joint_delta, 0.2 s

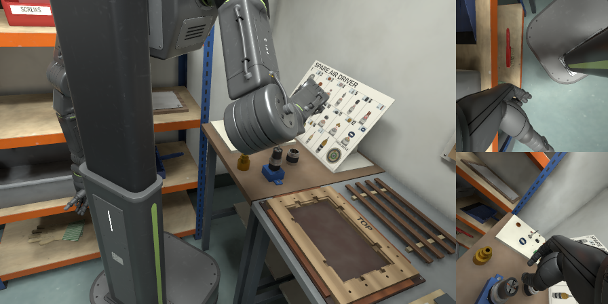R joints -54 29 27 132 70 -54 -51, 241 -302 954, 8 5 -100, 76 65 9, 6, tips 12 25 104, 13 53 106, 6 36 63, -8 34 55, -18 33 50. L joints -25 9 -8 33 9 -25 10, -112 273 585, -81 -5 -58, -56 -18 80, 81, tips 13 10 103, 18 -89 104, 3 -90 105, -11 -90 102, -24 -88 86. Torso joints 886. Base. Camera -521 -512 1375, 75 37 -55, 49 -87 9

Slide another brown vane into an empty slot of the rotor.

R622546425482439449589501t500500500i500500500m500500500r500500499l500500500 L502500500496501502499500t500500500i500500500m500500500l500500500 B500500500
